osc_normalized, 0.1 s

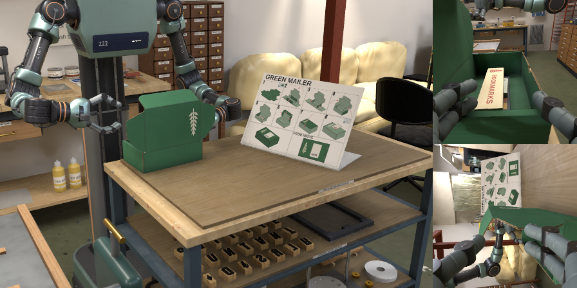R 503 -197 230, 9 98 -19, 9 -19 -98, 46, tips 0 -32 145, 12 31 147, -12 31 146. L 402 106 99, 3 -98 -19, -99 -1 -11, 65, tips 0 42 145, 12 -40 147, -12 -40 147. Base. Camera 1845 -741 636, -78 53 -33, 57 82 0

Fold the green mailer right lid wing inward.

[0.018, -0.005, -0.015, -0.042, -0.094, 0.034, 0.24, 0.000, 0.000, 0.000, 0.000, 0.000, 0.000, 0.000, 0.000, 0.000, 0.000, 0.000, 0.000, 0.000, 0.000, 0.000, -0.10, 0.000, 0.000, 0.000, 0.000, 0.000, 0.000, 0.000, 0.000, 0.000, 0.000, 0.000, 0.000]
